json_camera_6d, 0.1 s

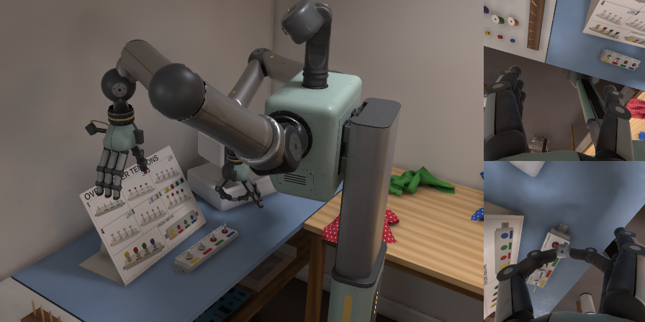R -22 132 1871, -2 90 44, 100 6 -7, 18, tips 0 -20 129, 23 82 143, 0 15 130, -23 88 141. L -279 41 1344, -2 90 43, 40 -39 83, 126, tips 0 76 145, 23 -74 147, 0 -74 147, -23 -74 147. Base. Camera 1047, 2 -90 -43
{"right": {"position": [-0.022, 0.132, 1.871], "rotation": [0.087, -0.434, 0.897, 0.996, 0.058, -0.068], "gripper": 0.018, "thumb": [0.000, -0.020, 0.129], "index": [0.023, 0.082, 0.143], "middle": [0.000, 0.015, 0.130], "ring": [-0.023, 0.088, 0.141]}, "left": {"position": [-0.279, 0.041, 1.344], "rotation": [-0.917, -0.183, 0.354, 0.398, -0.387, 0.832], "gripper": 0.126, "thumb": [0.000, 0.076, 0.145], "index": [0.023, -0.074, 0.147], "middle": [0.000, -0.074, 0.147], "ring": [-0.023, -0.074, 0.147]}, "base": [0.000, 0.000, 0.000]}

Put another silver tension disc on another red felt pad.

{"right": {"position": [-0.057, 0.163, 1.833], "rotation": [0.085, -0.428, 0.900, 0.996, 0.059, -0.066], "gripper": 0.003, "thumb": [0.000, -0.017, 0.127], "index": [0.023, 0.082, 0.143], "middle": [0.000, 0.010, 0.128], "ring": [-0.023, 0.092, 0.139]}, "left": {"position": [-0.279, 0.041, 1.343], "rotation": [-0.917, -0.184, 0.353, 0.398, -0.388, 0.831], "gripper": 0.126, "thumb": [0.000, 0.076, 0.145], "index": [0.023, -0.074, 0.147], "middle": [0.000, -0.074, 0.147], "ring": [-0.023, -0.074, 0.147]}, "base": [0.000, 0.000, 0.000]}
